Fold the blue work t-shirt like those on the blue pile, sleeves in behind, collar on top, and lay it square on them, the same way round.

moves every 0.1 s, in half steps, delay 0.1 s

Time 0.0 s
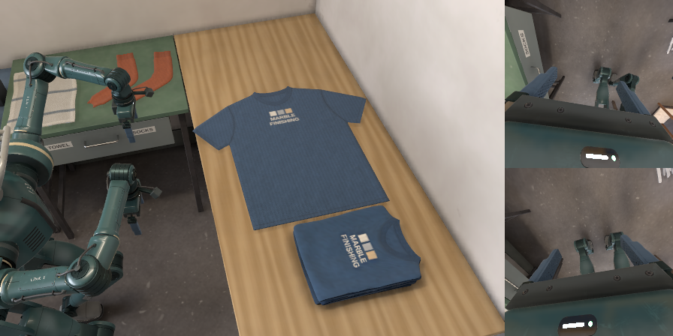C549 R403796458500600500511500401110e395751383 L391775536500600500510500401110e320725560

hold
B502501500
B507505502
B513511504
B520516506
B527521507
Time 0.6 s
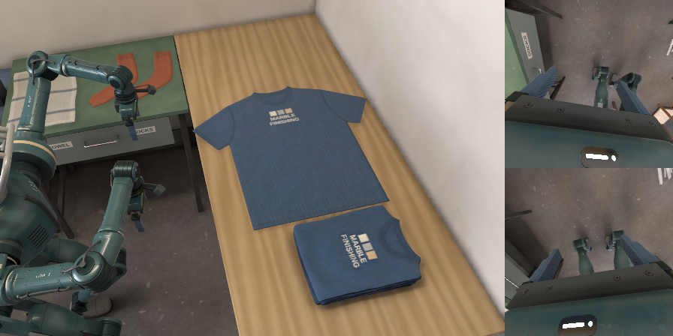C549 R406796462500600500512500401110e397751386 L394775540501600500511500401110e321725562

B533525508
B538529510
B542533511
B545535512
B547537512
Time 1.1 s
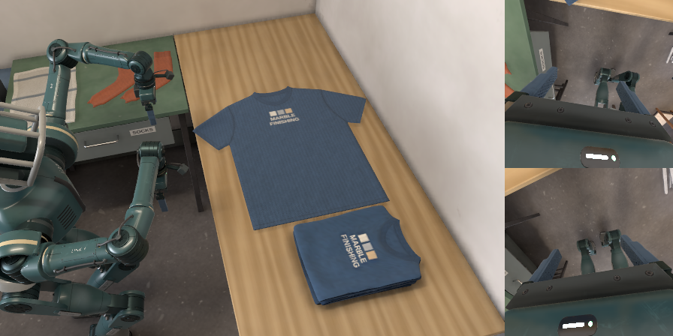C549 R423796482500600500515500401110e415751405 L407775560501600500515500401110e334725579

B548538513
B549539513
B549538513
B548537513
B545535512
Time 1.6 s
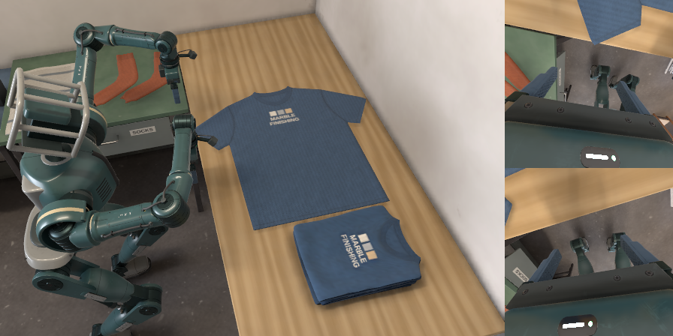C549 R444796511500600500520500402110e440751433 L425775588501600500519500402110e350725603

B542533511
B537529510
B532525509
B527521507
B521516506
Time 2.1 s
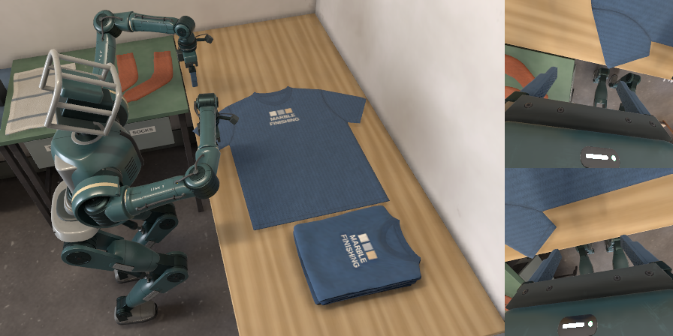C549 R459796534500600500523500403110e459751457 L438775610501600500523500403110e363725623

B514511504
B507505502
hold
hold
hold
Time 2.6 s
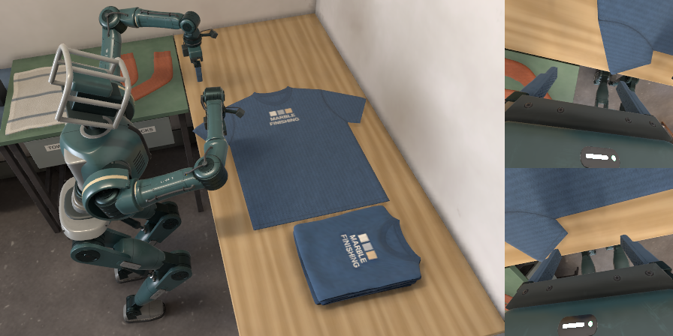C549 R463796540500600500524500403110e465751465 L441775616500600500524500403110e367725630

hold
R503498497
R511492486500500497500
R520484470501500496500
R530478457501500493500
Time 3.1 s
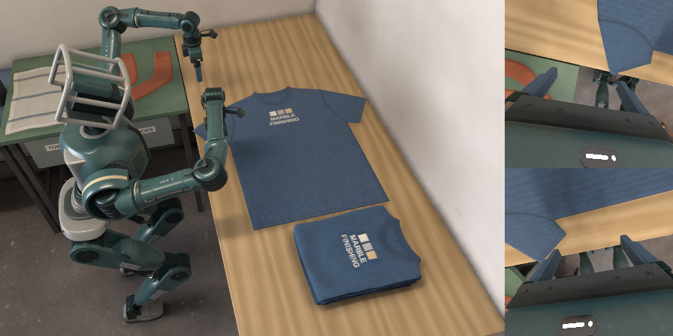C549 R465795538501600500524500403110e465750464 L441775616501600500524500403110e367725630

R537474449503500491500
R539470446501500490500
R544468442501500490500
R546466436502500489500
R549464433502502489500
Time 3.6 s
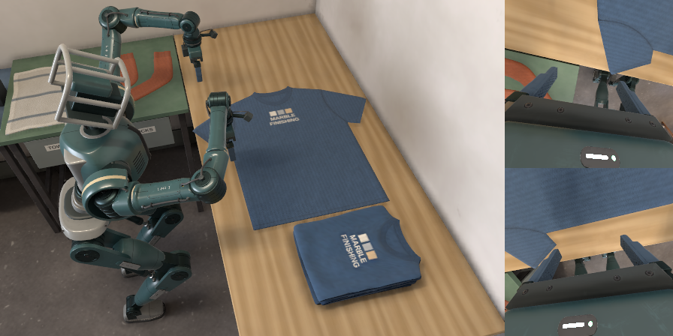C549 R475788524509600503524500403110e465748450 L441775616501600500524500403110e367725630

R552462431501502487500
R552460428501500487500
R553460426502500486500
R554460425504500487500
R554460425502500486500
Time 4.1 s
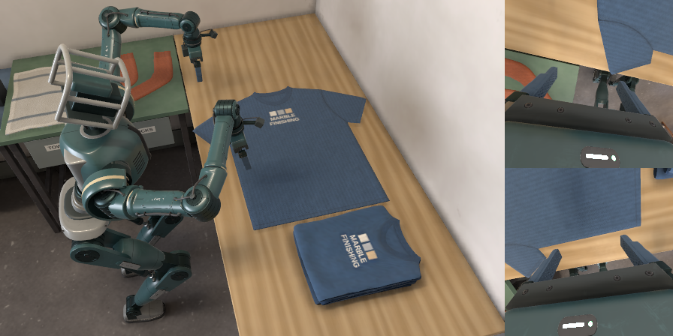C549 R489777506521598505524500403110e461746434 L441775616501600500524500403110e367725630

R554460425501502487500e477492451
R554458428501502487500e476492455
R554458428504500487500e478496460
R550462429502500489500
R549462431501502487500
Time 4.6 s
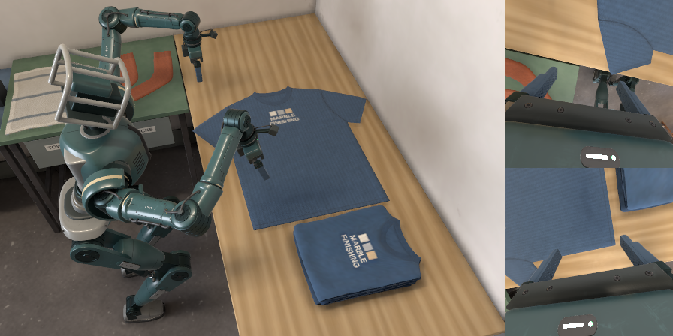C549 R504767486532594508524500403110e456745421 L441775616501600500524500403110e367725630

R548466435501502487500
R545466441502500489500
R542468444501500490500
R537472449501500490500
R533476454503502491500
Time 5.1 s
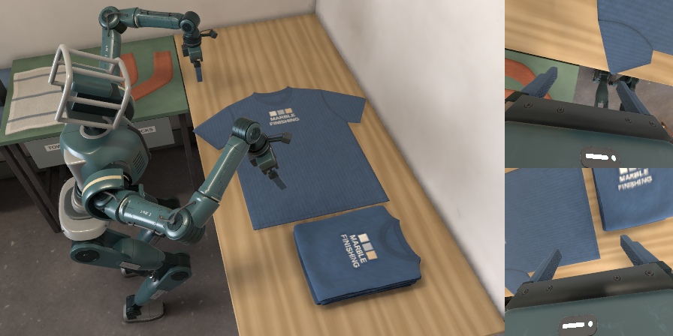C549 R516758471541591509523500403110e452745415 L441775615501600500524500403110e367725630

R527480462501502493500
R515488478
R507496493
hold
hold
R499508501501506501460 L507506501500506500460
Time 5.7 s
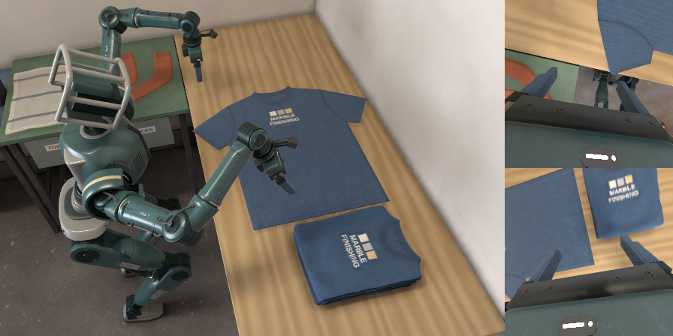C549 R521754464545589510522500403110e451745413 L441775616501600500524500403110e367725630

R499516504503512503460 L513510504500514500460
R500524503503516506460 L517514505500518500460
R500526506503518506460 L519514504500520500460
R499526504504522507465 L521516504500522500465
R500528506504524507500 L523518505500524500500
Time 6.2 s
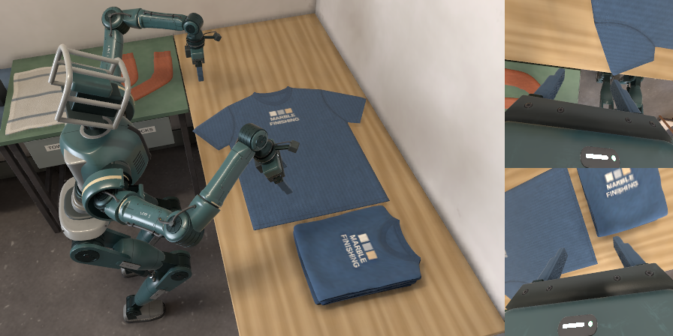C549 R521758465543590507512502401081e451746414 L444778616500600500512500401081e370725630

R500532506504524507500 L524520506500526500500
R500534506504526507500 L526520505500526500500
R499534504506528508500 L527522506500528500500
R499536504506528508500 L528522505500528500500
R499538507506530508500 L530524506500530500500
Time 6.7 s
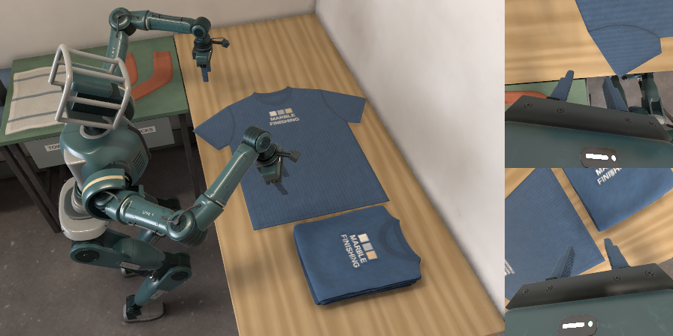C549 R521767466537593501486507401055e454749416 L451783618500600500486500401055e377727630

R499540507506530508500 L530524506500532500500
R499538507506530508500e506502508 L531524508500532500500
R499540507506530508500 L531524508500532497500
R499540507506532508500 L531526508500532500500
R497542509506532511500 L531526508500534500500
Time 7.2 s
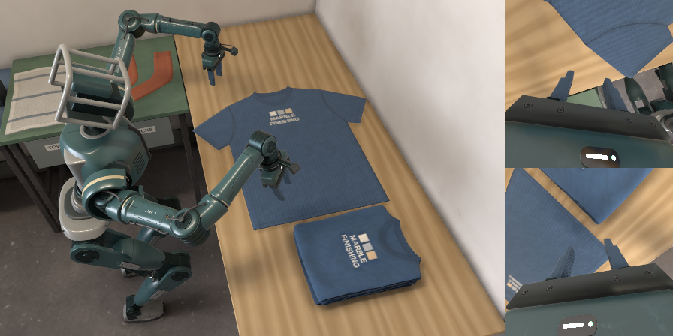C549 R520777468530595497461510408055e455750417 L458789620500600500461500408055e384729629

R497540509507532510500 L533526506500534500500
R497540509506532508500 L533524506501534499500
R499540507506532508500 L533524506500532500500
R499542507506532511500 L531526508499532499500
R499540507506532508500 L530526506499532499500
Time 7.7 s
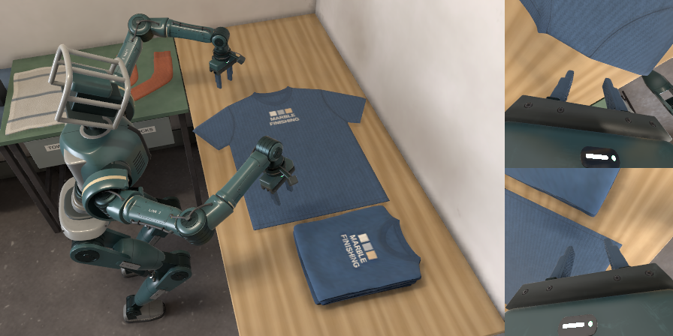C549 R520788470521598495435510425055e458754420 L466796622500600500435500424055e392732628

R497538509506530508500 L530524506500532500500
R497538509506530508500 L530522506500530500500
R499538510506528508500 L528522505501530499500
R500534508506528508500 L527522506501528499500
R499532507504526507500 L527522506500528500500
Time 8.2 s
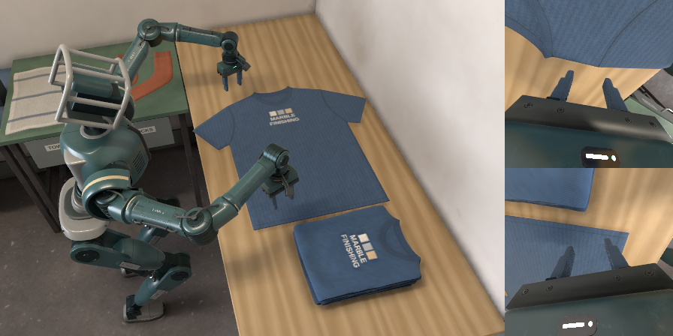C549 R519799473510599496415507449055e460759424 L475803624500600500415500448055e401738626

R499532507504524507500 L526520505500526500500
R499530507504522507500 L523518505500524500500
R499526507504522507500 L521516504500522500500
R499524507503520506500 L520516505500520500500
R500522506504518504500 L519514504499518499500
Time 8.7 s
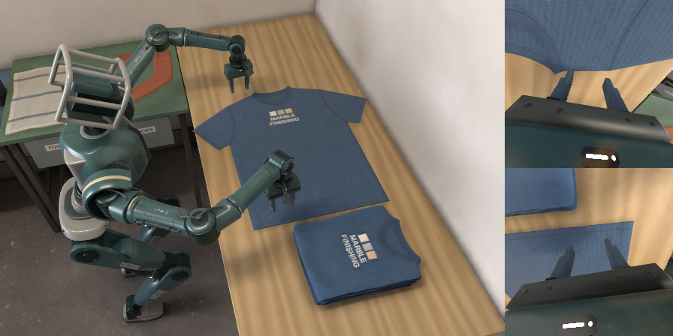C549 R519807474503600499405502468055e462762426 L481808625499600500405499468055e408742624

R499520504504516504500 L514512502500516497500
L509508503501510499500
R499504501
L500500500
hold
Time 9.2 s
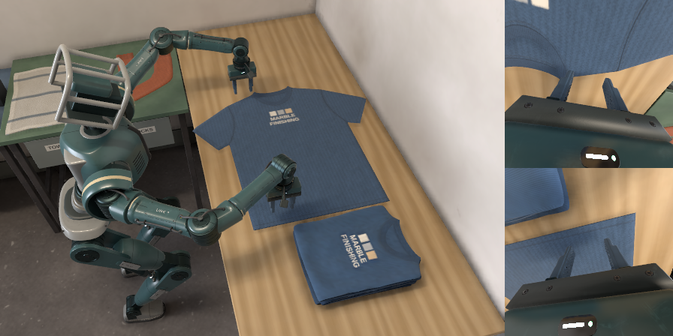C549 R519810475500600501403500477055e462763426 L484810626500600500403500478055e410743623

hold
hold
R503508500 L497508500
R503518500 L496518499
R503526500 L496526499
R506528500 L496530499
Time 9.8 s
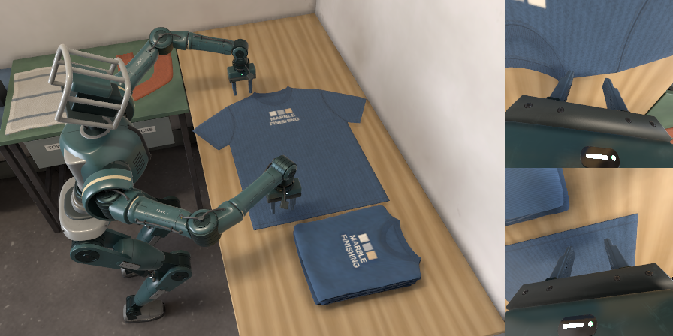C549 R519812475500600500403500477055e462764426 L483812626500600500403500478055e409744623

R506530500499502501500 L496530499
R504532501 L496530499
R503528500 L496528499
R504522498 L496522499499498501500
L497512497
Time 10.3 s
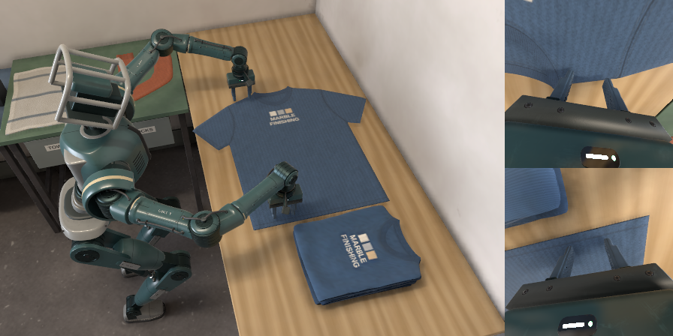C549 R520820475499600500403499478055e463767427 L482820625500600500403500477055e409746625

L499504499500500500500
R500500500
hold
hold
R500502500 L500502500
R500506500 L500504500
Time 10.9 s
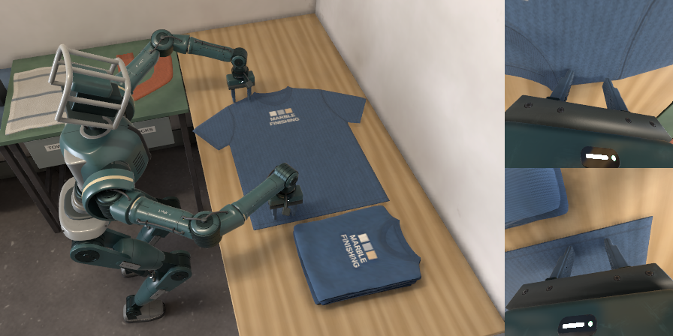C549 R521821475500600500403500478055e463768427 L481821625500600500403500477055e409747625

R500508500 L500508500
R500506500 L500508500
R500506500 L500508500
R500506500 L500508500
R500508500 L501508501
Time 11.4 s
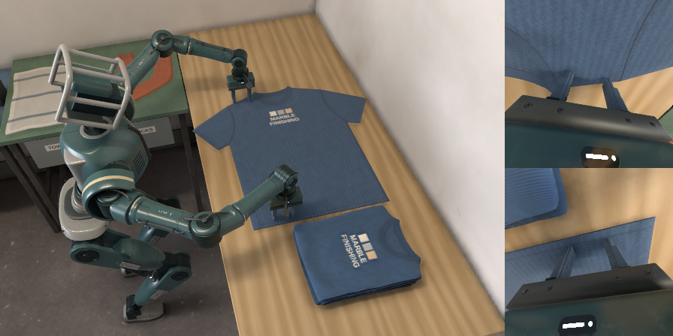C549 R521823475500600500403500478055e463769427 L481823625500600500403500477055e409748625

R500508500 L500506500
R500508500 L501506499
R500508500 L500506500
R500508500 L500508500
R499508499 L500508500
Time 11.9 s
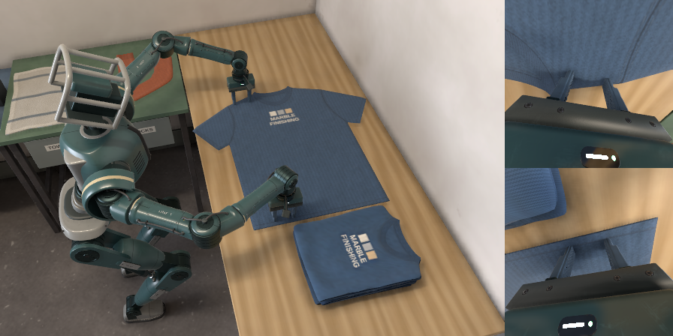C549 R521824475500600500403500478055e463769427 L482825625500600500403500477055e410748625

L500508500
L501506501
L500506500
hold
hold
R500508500499500501490 L500506500500500500490
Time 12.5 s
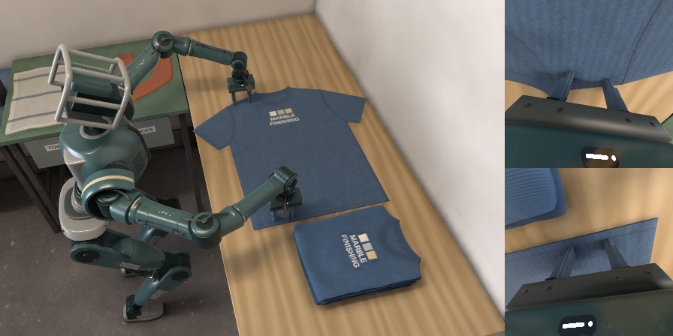C549 R521824475500600500403500478055e463770427 L482825625500600500403500477054e410749625

R500508500499500501490 L500506500500500500490
R500508500500500500490 L500506500499500501490
R499508499500500500490 L500508500500500503490
R499508499499500501490 L500508500500500503490
R499508499499500501490 L499508501500500500490
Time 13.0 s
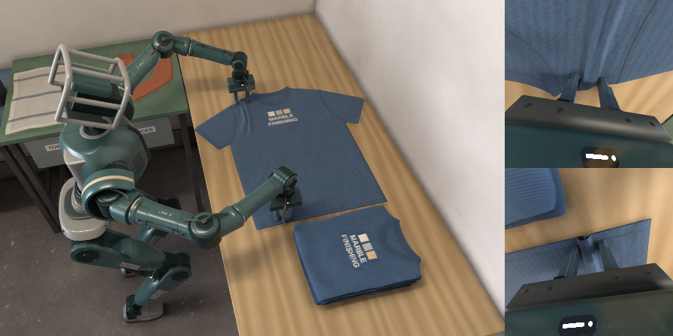C549 R521824475500600500403500478036e463770427 L482825625500600500403500477034e410749625

R501510499499500501490 L499508501500500500490
R501508499500500500490 L499508501500500503490
R501508499500500500490 L499508501500500503490
R499508499499500501491 L499508499500500503492
R499510499499500501492 L499508499499500501493
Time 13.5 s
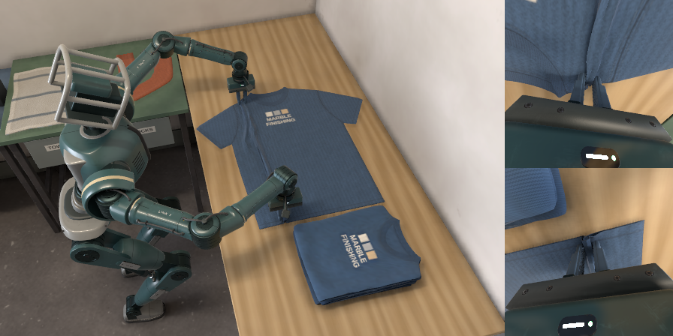C549 R521824475501600500403501478013e463770427 L482825625500600500403500477011e410748625

R501508499499500501495
R501508499500500500495
L499508501501500501500
hold
R499510499499500501500
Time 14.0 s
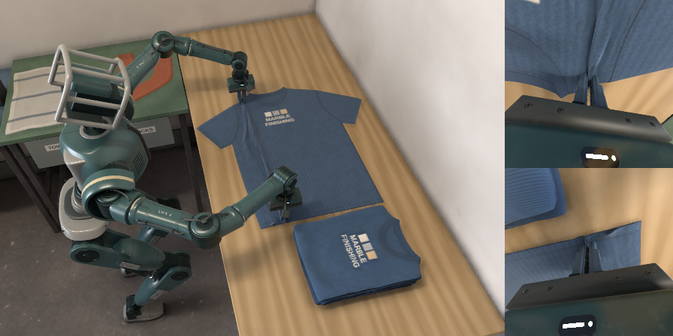C549 R521824475501600500403501478004e463770427 L482825625500600500403500477007e410748625

R499508499499500501490
L500510500
hold
R501510499 L499508501
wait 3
R499508499
hold
R501508499
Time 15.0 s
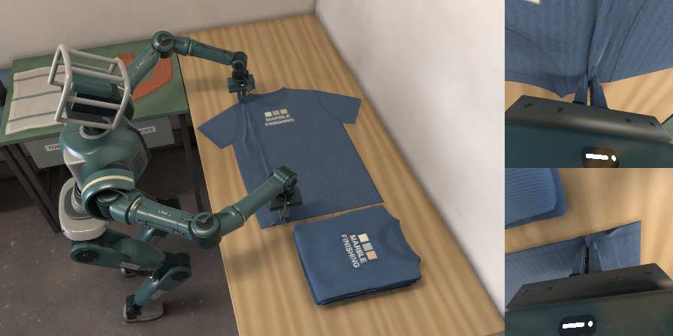C549 R521824475500600500403500478003e463770427 L482825625500600500403500477007e410748625

hold
hold
hold
hold
hold
R500510500
L500510500
hold
R501508499
L500508500
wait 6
R500510500
hold
hold
R500508497
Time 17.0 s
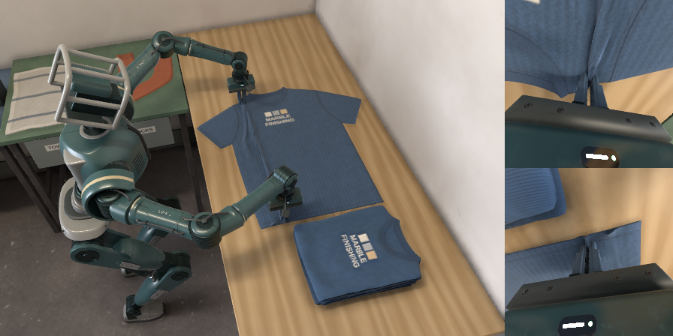C549 R521824475500600500403500478003e463770427 L482825625500600500403500477007e410748625

L500510500
hold
L499508501
R500510500
hold
hold
hold
R501508499 L500510500
hold
hold
L499508501
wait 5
R499510499
L500510500
hold
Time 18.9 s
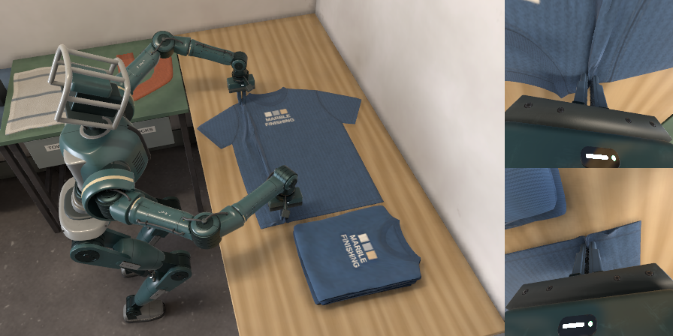C549 R521824475500600500403500478003e463770427 L482825625500600500403500477007e410748625

R501508499
hold
hold
R499508499 L500508500e505488491
hold
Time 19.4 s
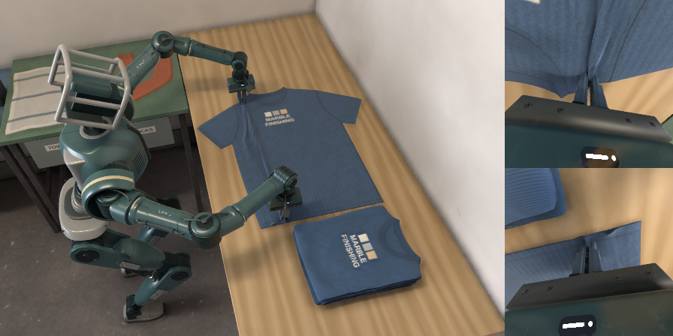C549 R521824475500600500403500478003e463770427 L482825625500600500403500477007e410748625

R499506499 L500506500
R499504499 L499504501
R499500499 L500498500
R499492499 L500492500499500501495
R499480499 L501480501
R497470500 L503470503500500500500
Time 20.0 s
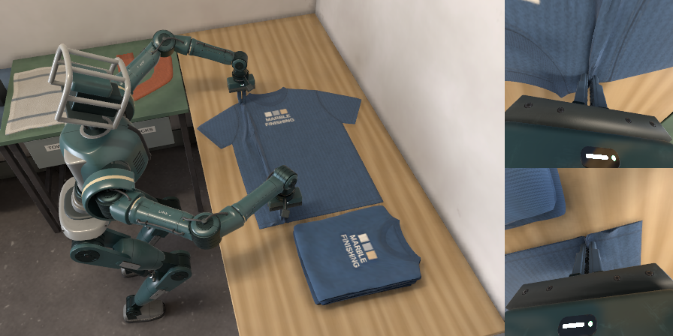C549 R520823475500600500403500478003e462769427 L482824625499600499403499477005e411746623

R496460499 L504460501
R496454499 L504456501
R496454499 L504454501
R496454499 L504454501
R496460499 L503460500
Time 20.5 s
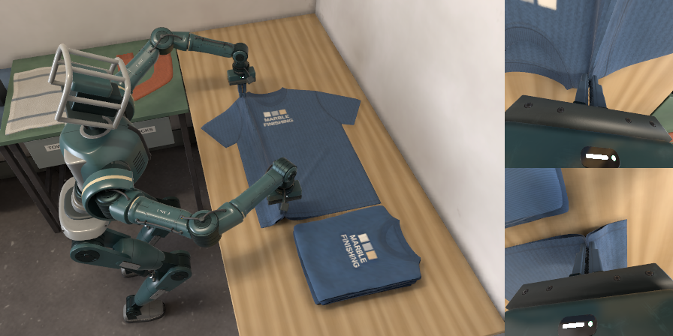C549 R519813475500600500403500478003e462765426 L483815626500600500403499477005e410743623

R497468497 L501468501
R499482499 L501482501
L501494501
hold
hold
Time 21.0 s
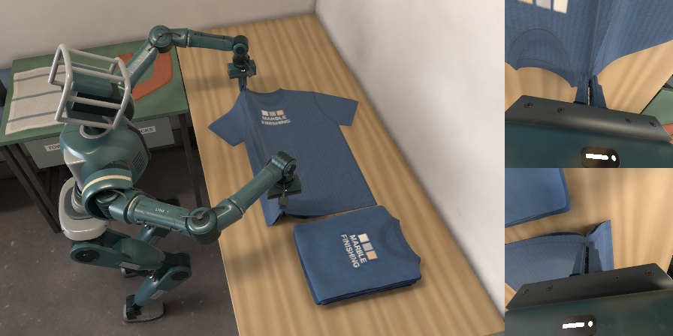C549 R519806474500600500403500478003e462762426 L483808626500600500403499477005e410740622

hold
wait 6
R500496500 L500496500
R500488500e500488500 L500488500e500486497
R500478500e500476500 L500478500e501474499
R499468499e500466500 L500468500e500466500
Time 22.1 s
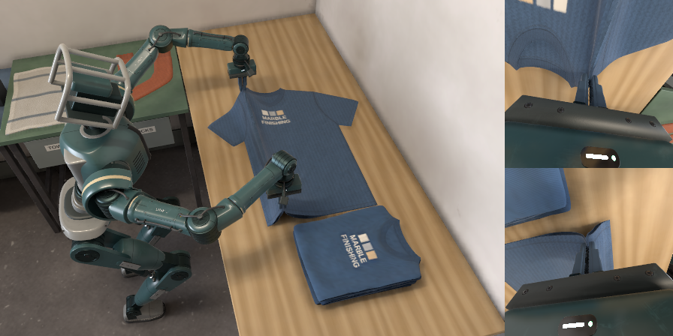C549 R519805475500600500403500478003e462761426 L483807626499600500403499477005e410740621

R499462499e500460500 L500460500e500462500
R500452500e501456501 L500452500e499458499
R500450500e500456503 L500450500e499456499
R500452500e500458503 L500452500e500456500
R500458500e500458500 L500456500e500456500
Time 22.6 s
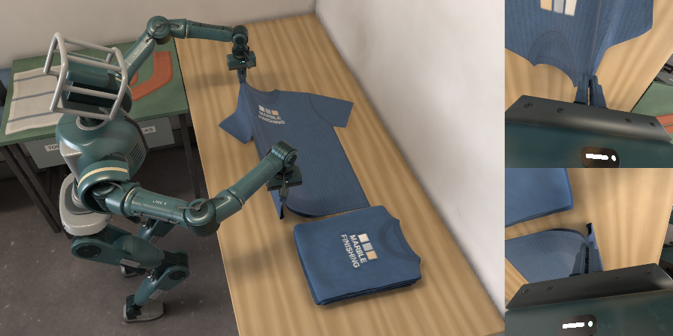C549 R519794475500600500403500478003e462751426 L483796626500600500403500477005e410729621

R500456500e500456500 L500456500e500456500
R500454500e500454500 L500456500e500456500
R500454500e500456500 L500456500e500456500
R500460500e500456500 L500458500e500456500
R499460499e500456500 L500458500e500456500
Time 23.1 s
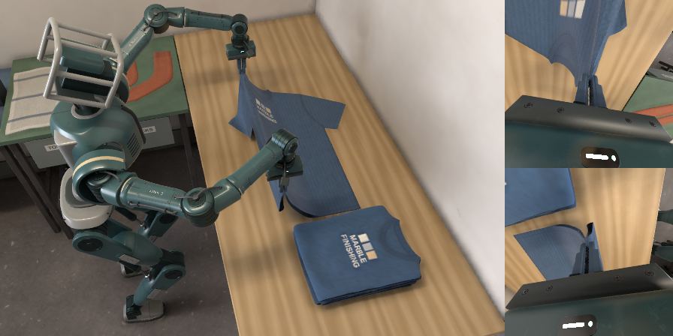C549 R519782475500600500403500478003e462739426 L483784626499600500403499477005e410718621

R499456499e500456500 L500456500e500456500
R500456500e500456500 L499456501e500456500
R500456500e501458501 L499456501e500458500
R500458500e501458501 L500458500e500458500
R500458500e500458500 L500458500e500458500
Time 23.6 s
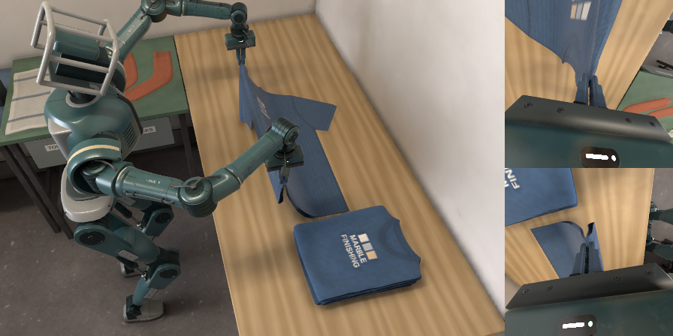C549 R519771475500600500403500478003e462728426 L483772626499600500403499477005e410706621

R500460500e500458500 L500460500e500458500
R500460500e500460500 L500460500e500458500
R501456499e500456500 L500456500e500456500
R500454497e500454500 L500454500e500456500
R500458500e500456500 L500458500e500458500
